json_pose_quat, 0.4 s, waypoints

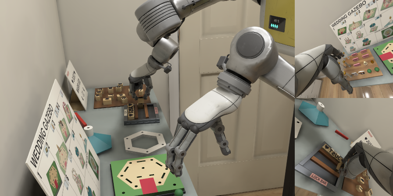R 402 -467 70, -7 -20 -98, 93 -36 0, 9, tips 16 33 134, 17 69 135, 7 49 67, -12 47 60. L 552 201 218, 0 0 -100, -100 0 0, 104, tips 9 10 133, 25 -112 135, 6 -113 135, -11 -113 131. Base. Camera 866 688 596, -36 -84 -39, -91 41 -5
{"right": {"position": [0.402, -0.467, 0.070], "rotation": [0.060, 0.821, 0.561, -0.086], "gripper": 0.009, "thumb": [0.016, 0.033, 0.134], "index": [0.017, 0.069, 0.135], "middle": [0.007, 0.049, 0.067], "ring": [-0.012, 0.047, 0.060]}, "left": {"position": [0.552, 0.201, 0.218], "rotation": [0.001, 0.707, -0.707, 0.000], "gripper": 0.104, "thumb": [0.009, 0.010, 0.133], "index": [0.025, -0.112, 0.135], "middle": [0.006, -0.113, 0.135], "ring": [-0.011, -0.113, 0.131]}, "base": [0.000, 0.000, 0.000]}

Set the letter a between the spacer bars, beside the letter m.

{"right": {"position": [0.402, -0.467, 0.066], "rotation": [0.061, 0.821, 0.561, -0.087], "gripper": 0.000, "thumb": [0.016, 0.044, 0.131], "index": [0.018, 0.058, 0.132], "middle": [0.007, 0.048, 0.068]}, "left": {"position": [0.552, 0.200, 0.218]}}
